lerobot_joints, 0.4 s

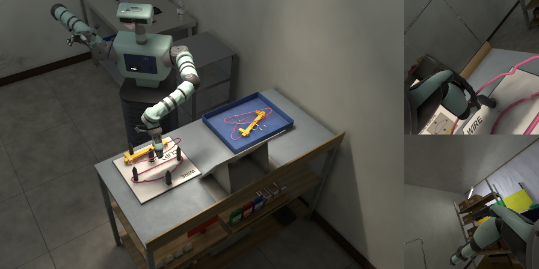R joints 26 133 24 141 -164 66 -23, 407 -180 1411, 80 60 -6, 54 -67 51, 81, tips 13 -10 103, 18 89 104, 3 90 105. L joints 96 46 -89 67 -143 85 -120, 683 231 997, 4 2 -100, -82 -57 -5, 0, tips 15 -32 90, 16 -43 92, 5 -37 53. Torso joints 251. Base. Camera 1881 590 2349, -71 -9 -69, -14 99 2
{"right_j1.pos": 25.5, "right_j2.pos": 133.0, "right_j3.pos": 24.0, "right_j4.pos": 140.5, "right_j5.pos": -163.8, "right_j6.pos": 66.3, "right_j7.pos": -23.4, "right_grip.pos": 100, "right_thumb_x.pos": 12.6, "right_thumb_y.pos": -10.3, "right_thumb_z.pos": 103.3, "right_index_x.pos": 17.8, "right_index_y.pos": 89.0, "right_index_z.pos": 104.3, "right_middle_x.pos": 3.4, "right_middle_y.pos": 89.6, "right_middle_z.pos": 105.3, "left_j1.pos": 95.8, "left_j2.pos": 45.8, "left_j3.pos": -88.7, "left_j4.pos": 67.0, "left_j5.pos": -142.6, "left_j6.pos": 84.9, "left_j7.pos": -120.3, "left_grip.pos": 0, "left_thumb_x.pos": 15.3, "left_thumb_y.pos": -31.5, "left_thumb_z.pos": 90.3, "left_index_x.pos": 16.2, "left_index_y.pos": -43.3, "left_index_z.pos": 91.7, "left_middle_x.pos": 5.5, "left_middle_y.pos": -37.0, "left_middle_z.pos": 53.5, "t1.pos": 251.3, "forward.pos": 0.0, "left.pos": 0.0, "turn_left.pos": 0.0}

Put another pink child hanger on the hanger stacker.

{"right_j1.pos": 25.5, "right_j2.pos": 133.0, "right_j3.pos": 24.0, "right_j4.pos": 140.5, "right_j5.pos": -163.8, "right_j6.pos": 66.3, "right_j7.pos": -23.4, "right_grip.pos": 100, "right_thumb_x.pos": 12.6, "right_thumb_y.pos": -10.3, "right_thumb_z.pos": 103.3, "right_index_x.pos": 17.8, "right_index_y.pos": 89.0, "right_index_z.pos": 104.3, "right_middle_x.pos": 3.4, "right_middle_y.pos": 89.6, "right_middle_z.pos": 105.3, "left_j1.pos": 93.9, "left_j2.pos": 45.6, "left_j3.pos": -88.6, "left_j4.pos": 67.0, "left_j5.pos": -142.6, "left_j6.pos": 82.6, "left_j7.pos": -120.1, "left_grip.pos": 0, "left_thumb_x.pos": 15.8, "left_thumb_y.pos": -36.7, "left_thumb_z.pos": 88.1, "left_index_x.pos": 16.9, "left_index_y.pos": -38.8, "left_index_z.pos": 88.6, "left_middle_x.pos": 5.4, "left_middle_y.pos": -37.0, "left_middle_z.pos": 54.2, "t1.pos": 251.3, "forward.pos": 0.0, "left.pos": 0.0, "turn_left.pos": 0.0}
